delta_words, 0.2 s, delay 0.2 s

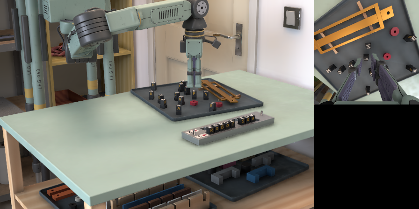R 115 466 1685, 0 100 0, -10 0 -99, 23. Base. Camera 534, -1 31 95, 100 2 0

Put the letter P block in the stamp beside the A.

R down 9 away 2 tipaway 0 B500500500
